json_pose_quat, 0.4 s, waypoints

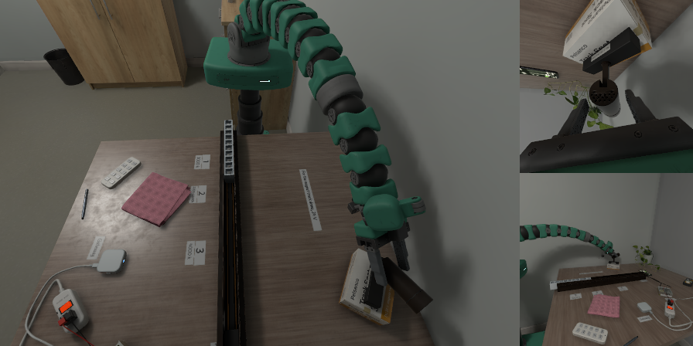R 907 348 896, 75 28 -60, -46 87 -19, 66. Camera 1055 55 1417, -61 1 -79, -2 100 3
{"arm": {"position": [0.907, 0.348, 0.896], "rotation": [0.448, -0.258, 0.856, 0.026], "gripper": 0.066}}

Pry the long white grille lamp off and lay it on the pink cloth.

{"arm": {"position": [0.859, 0.330, 0.929], "rotation": [0.441, -0.257, 0.860, 0.025]}}
